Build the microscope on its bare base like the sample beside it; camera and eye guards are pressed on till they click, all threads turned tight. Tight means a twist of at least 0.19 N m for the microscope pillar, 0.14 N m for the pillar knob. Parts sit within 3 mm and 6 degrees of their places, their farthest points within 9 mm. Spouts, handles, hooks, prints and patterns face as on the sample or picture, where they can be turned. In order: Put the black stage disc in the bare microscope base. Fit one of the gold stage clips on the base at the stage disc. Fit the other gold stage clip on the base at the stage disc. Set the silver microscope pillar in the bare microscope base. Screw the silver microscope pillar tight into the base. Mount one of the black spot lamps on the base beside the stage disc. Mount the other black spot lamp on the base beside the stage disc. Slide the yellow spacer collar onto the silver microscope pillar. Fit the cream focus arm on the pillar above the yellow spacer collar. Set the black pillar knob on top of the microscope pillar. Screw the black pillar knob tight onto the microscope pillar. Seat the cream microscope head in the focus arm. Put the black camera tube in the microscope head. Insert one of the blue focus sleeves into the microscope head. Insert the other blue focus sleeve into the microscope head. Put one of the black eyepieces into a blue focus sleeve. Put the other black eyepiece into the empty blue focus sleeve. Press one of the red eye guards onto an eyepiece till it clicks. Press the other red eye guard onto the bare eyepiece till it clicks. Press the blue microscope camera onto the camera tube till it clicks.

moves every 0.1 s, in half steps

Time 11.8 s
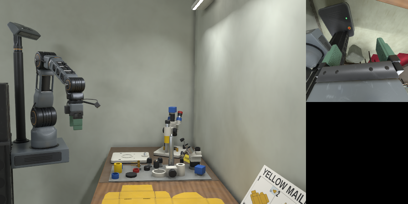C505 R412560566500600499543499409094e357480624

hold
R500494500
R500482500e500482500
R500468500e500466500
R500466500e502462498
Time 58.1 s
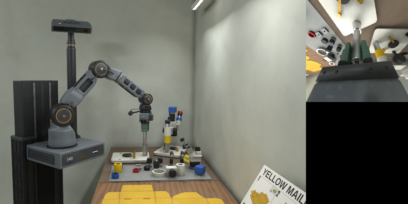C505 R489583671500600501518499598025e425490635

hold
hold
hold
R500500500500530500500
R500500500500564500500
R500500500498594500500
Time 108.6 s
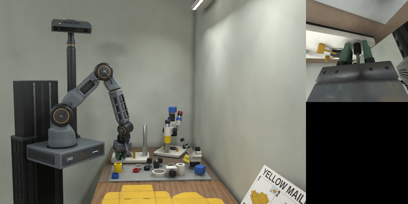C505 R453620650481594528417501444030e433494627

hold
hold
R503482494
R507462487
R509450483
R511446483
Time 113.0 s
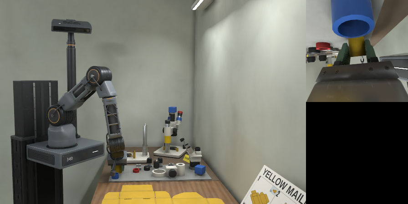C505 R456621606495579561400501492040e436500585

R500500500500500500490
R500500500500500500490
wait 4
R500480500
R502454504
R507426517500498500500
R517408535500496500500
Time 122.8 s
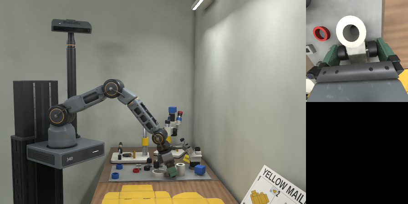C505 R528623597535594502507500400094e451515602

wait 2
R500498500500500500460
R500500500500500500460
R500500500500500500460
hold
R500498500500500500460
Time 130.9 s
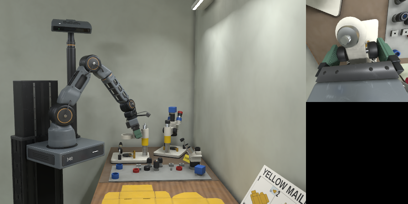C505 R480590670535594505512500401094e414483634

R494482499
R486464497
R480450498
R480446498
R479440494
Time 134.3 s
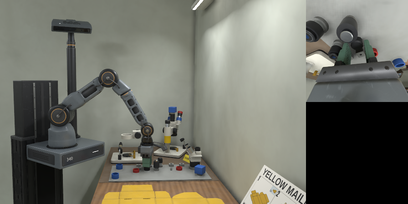C505 R494620617501600500482500402037e443502614

R500524500
R500514500
hold
hold
R500500500498502500463
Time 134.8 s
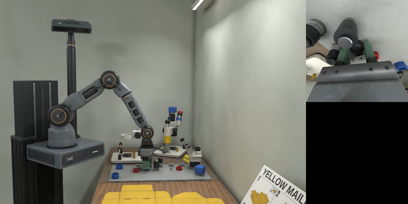C505 R494624617501600500482500402037e445505614

hold
R500500500500500500500
hold
hold
hold
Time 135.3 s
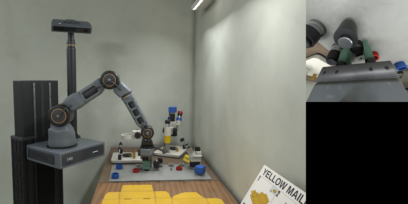C505 R494624617501600500482500402032e445505614

hold
hold
R500478500
R500452500
R499418506500494500500
R499394514500486500500
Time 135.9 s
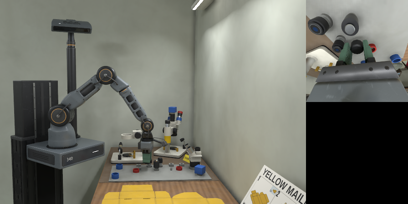C505 R494614617501600500483500401032e440499614

R497380532500466502500
R496378550500446502500
R496386567500430500500
R494396575500422500500
R492406577500416502500
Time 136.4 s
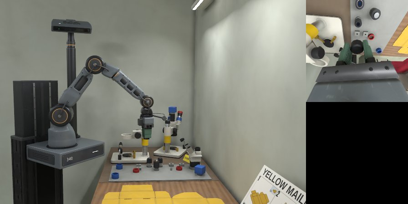C505 R493584631501600499532499405032e424485618

R492416577500416502500
R494424577500418500500
R495430579502418500500
R494440577502418500500
R494446577500418500500
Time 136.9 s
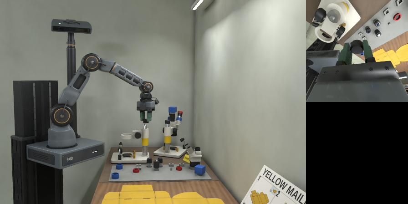C505 R491564651501600500589499454032e417482624

R492458575500418500500
R492472575500420502500
R495494563500432502500
R496516550500446500500
R497538532502464500500
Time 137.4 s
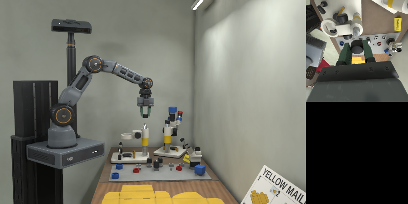C505 R490560669501600499599500517032e418484630

R497548516502482500500
R500540504
R500522500
R500508500500500500500
hold
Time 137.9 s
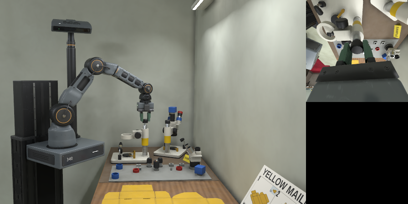C505 R489568671500600500597499525032e420486632

hold
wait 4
R500502498
hold
R498506498
R498508500
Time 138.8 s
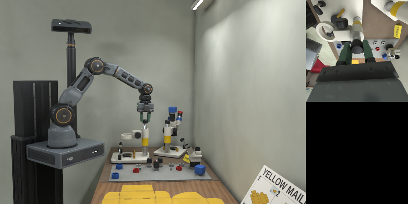C505 R489569671501600500597499525032e421486632

R500506500
hold
hold
R500504500
R500508500500504500500
R500508500500528500500
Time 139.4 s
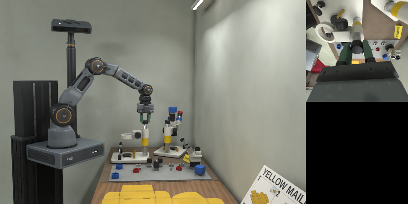C505 R489570671501600500597499525032e421487633

R500504500500558500500
R502502500500586500500
R500502500500602500500
R500502500500608500500
R500502500500610500500
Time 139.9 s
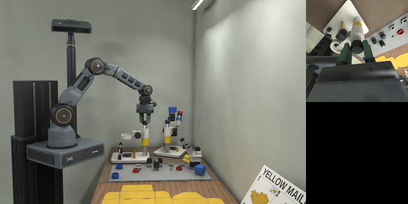C505 R489570671501600500592499460032e421487633

R500502500500612500500
R500502500500612500500
R500502500500612500500
R500502500500610500500
R500502500500610500500
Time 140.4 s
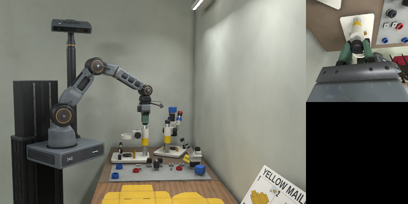C505 R489570671501600500505500400032e421487633

R500502500500612500500
R500502502500612500500
R500502502502612500500
R500502502502610500500
R500502502500610500500
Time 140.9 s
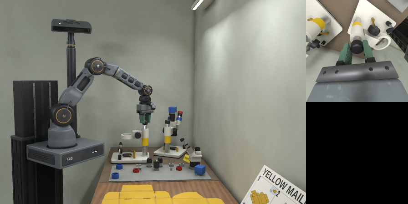C505 R489570671501600500418501442032e421487633

R500502502500610500500
R500502502502612500500
R500502502502612500500
R500502502500608500500
R500502502500594500500
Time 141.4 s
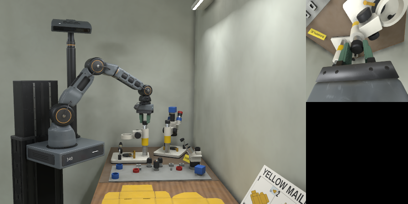C505 R489570671501600500407501538032e421487633

R502502502502576500511
R502502502502546500500
hold
R502502502500502500500
hold
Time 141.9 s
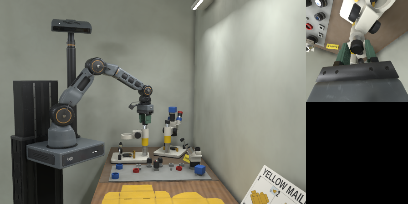C505 R489571671501600500427501568043e421487633

hold
R498498500500494500500
R500500500500470500500
R500500500500440500500
R500500500500414500500
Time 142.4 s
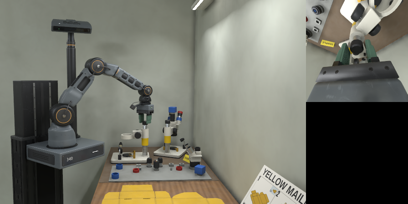C505 R489571671501600500414501551043e421487633

R500498500500396500500
R500498500500388500500
R500500498500386500500
R500500498500386500500
R500500500500386500500
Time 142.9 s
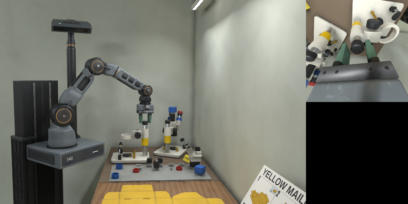C505 R489571671501600500406501465043e421487633

R500500500500388500500
R500500500500388500500
R500500500500386500500
R500498500500386500500
R500500500500388500500
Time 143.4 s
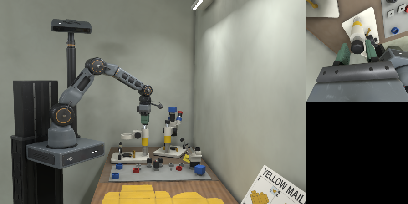C505 R489570671501600500482501402043e421487633

R500500500500386500500
R500500500500386500500
R500500500500386500500
R500500498500386500500
R500500498500388500500
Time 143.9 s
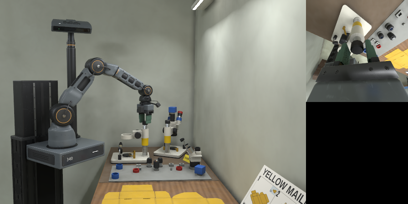C505 R489570671501600500581500442043e421487633

R500498500500386500500
R500498500500386498500
R498500500500386498500
R498500500500386500500
R500500500500386500500
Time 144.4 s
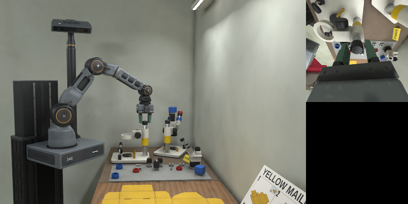C505 R489570671501600500592499540043e421487633

R502500500500386500500
R500500498500388500500
R500498500500390500500
R500500500500404500500
R500500500500422500460
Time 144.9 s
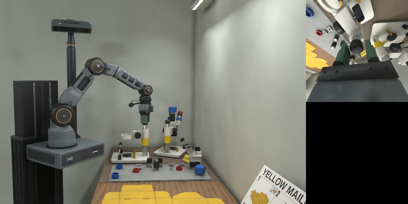C505 R489570671501600500518500598043e421487633

R500500500500454500460
R500500500500484500460
hold
R498500500502500500466
hold
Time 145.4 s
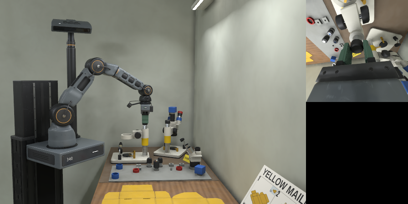C505 R489570671501600500497500600033e421487633

hold
hold
R498500502500530500500
R498502502500562500500
R498502502500590500500
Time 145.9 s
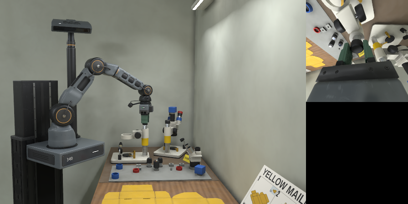C505 R489570671501600500525500597033e421487633

R498502502500606500500
R498502502500614500500
R498502502500614500500
R500502502502614500500
R500502504502616500500
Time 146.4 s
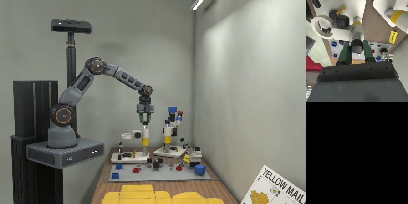C505 R489570671501600500595499530033e421486633

R500502504500616500500
R500502504500616500500
R500502504502616500500
R502502502502616500500
R502502502502616500500
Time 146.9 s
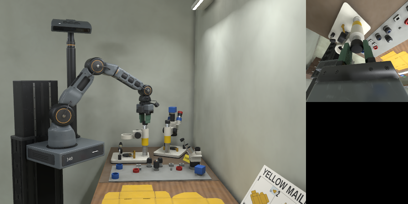C505 R489570671501600500574499433033e421486633

R502502502502616500500
R502502504502616500500
R502502502500614500500
R502504502502614500500
R502504502502616500500
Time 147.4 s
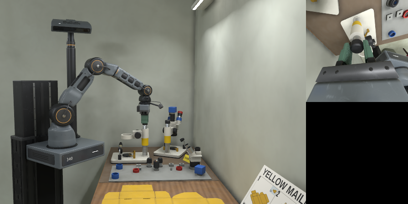C505 R489570671501600500491500400033e421486633

R502504502502616500500
R502504502502616500500
R502504500502616500500
R502504500502614500500
R502504500500614500500
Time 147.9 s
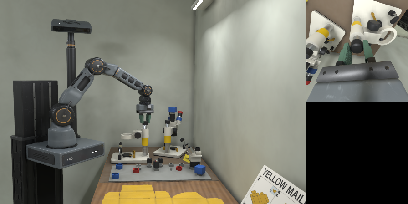C505 R489570671501600500406501465033e421487633

R502504500500616500500
R502504500500616500500
R502504500500614500500
R500504500500600500500
R500504500500580500510
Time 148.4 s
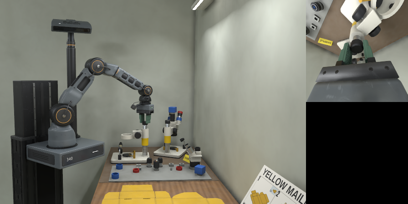C505 R489571671501600500414501551033e421487633

R500504500500548500500
hold
hold
hold
hold
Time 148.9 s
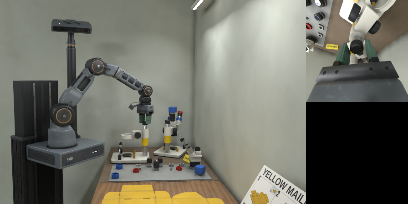C505 R489571671501600500426500568043e421487633

R500498500500496500500
R500498500500472500500
R500500498500442500500
R500500498500412500500
R500500498502396500500
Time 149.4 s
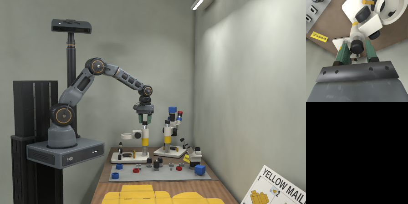C505 R489571671501600500403501526043e421487633

R500500500502388500500
R500500500500388500500
R500498500500386498500
R500498500500386498500
R500500500500386500500
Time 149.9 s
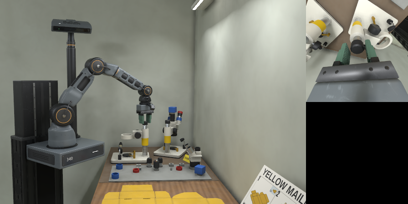C505 R489571671501600501428501431043e421487633

R500500500500386500500
R500500500500388500500
R500498498500388500500
R500500500500386500500
R500500500500386500500
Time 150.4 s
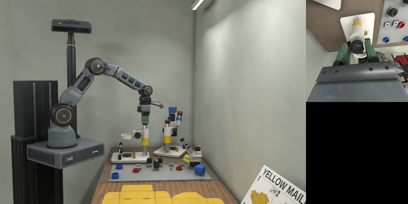C505 R489571671501600501522501403043e421487633

R500500500500386498500
R500500500500386498500
R500500500500386500500
R500500500500386500500
R500500500500386500500
